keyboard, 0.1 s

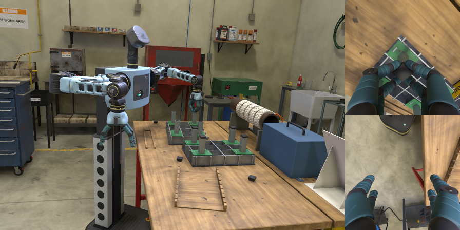R -208 406 1060, 0 100 0, 100 0 5, 112, tips 19 -64 131, 19 64 131, -19 64 131, -19 -64 131. L 190 457 1929, 0 100 0, 73 0 -68, 7, tips 19 12 129, 19 -11 129, -19 -7 129, -19 10 130. Base. Camera 619, 1 25 97, 100 -6 0

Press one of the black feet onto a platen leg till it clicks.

R> d1 L> d1 r7 x7
